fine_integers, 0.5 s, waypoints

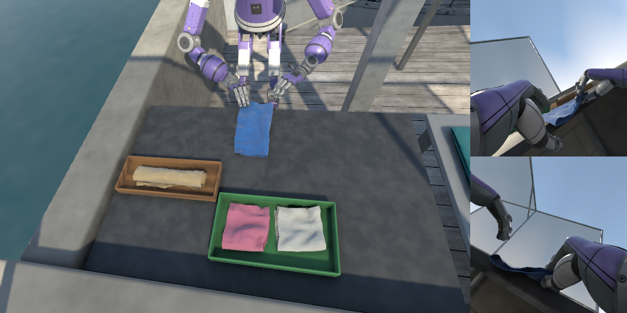R 524 -7 814, 86 40 -31, 28 13 95, 0, tips 14 37 126, 21 51 126, 4 50 126, -13 47 122. L 472 128 815, 62 -49 -61, -54 29 -79, 63, tips 15 -8 125, 21 -86 125, 4 -86 125, -13 -87 122. Base. Camera 1305 132 1647, -51 -16 -85, -13 99 -11
52429,-651,81417,11518,17971,13067,0,1437,3732,12589,2061,5101,12583,371,5044,12605,-1262,4728,12165,47219,12781,81471,-12348,22274,-11527,6265,1485,-831,12470,2100,-8591,12548,427,-8602,12515,-1282,-8684,12174,0,0,0

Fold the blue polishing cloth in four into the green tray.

52998,-818,84790,11978,18709,12559,39,1658,5540,11989,1999,4233,12286,431,4464,12318,-1261,4798,12165,47325,15073,84442,-13115,22344,-11597,5918,1484,-915,12471,2100,-8491,12548,427,-8502,12515,-1282,-8584,12174,1,2,0
